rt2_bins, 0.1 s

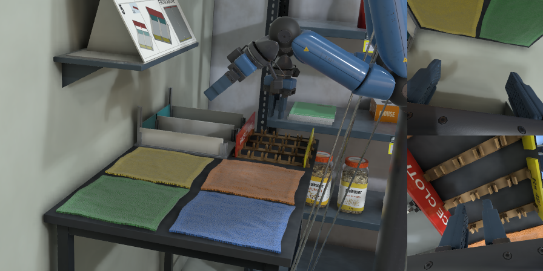R 298 -166 946, 3 1 -100, -97 22 -3, 24. L 403 250 1097, 71 0 -71, 0 100 1, 94. Base. Camera 83 1574 1395, 24 -92 -30, -96 -27 6

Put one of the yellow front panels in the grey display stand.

0 116 137 127 128 129 140 190 128 128 128 128 128 128 0 128 128 128
